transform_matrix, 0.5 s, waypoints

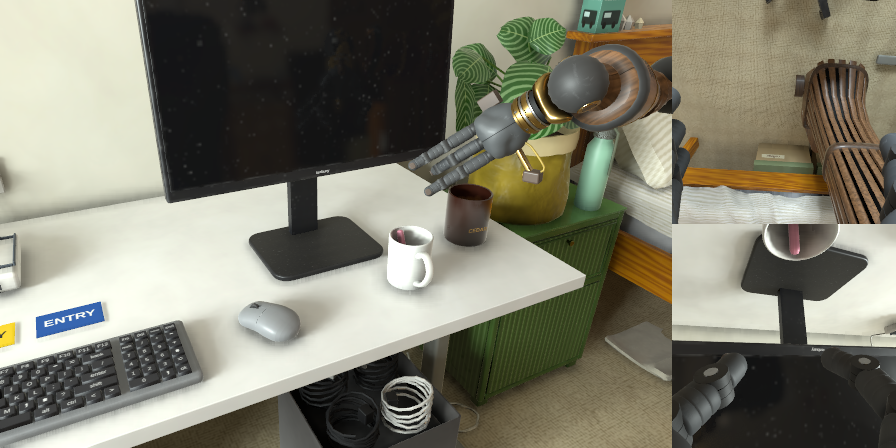R 451 -518 237, 32 -67 -67, 91 42 1, 50, tips 0 -35 145, 23 100 131, 0 33 146, -23 99 133. L 331 331 504, 0 0 -100, 0 -100 0, 126, tips 0 76 145, 23 -74 147, 0 -74 147, -23 -74 147. Camera 1005 134 550, -42 -79 -46, -89 46 2
right matrix: -0.274 0.906 0.323 0.451 0.607 0.424 -0.672 -0.518 -0.746 0.012 -0.666 0.237; gripper: 0.050; thumb: 0.000 -0.035 0.145; index: 0.023 0.100 0.131; middle: 0.000 0.033 0.146; ring: -0.023 0.099 0.133
left matrix: 1.000 -0.002 0.001 0.331 -0.002 -1.000 -0.002 0.331 0.001 0.002 -1.000 0.504; gripper: 0.126; thumb: 0.000 0.076 0.145; index: 0.023 -0.074 0.147; middle: 0.000 -0.074 0.147; ring: -0.023 -0.074 0.147

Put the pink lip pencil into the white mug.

right matrix: -0.274 0.906 0.322 0.451 0.607 0.423 -0.673 -0.518 -0.746 0.011 -0.666 0.238; index: 0.023 0.104 0.128; ring: -0.023 0.103 0.129
left matrix: 1.000 -0.002 -0.001 0.332 -0.002 -1.000 0.000 0.331 -0.001 0.000 -1.000 0.504
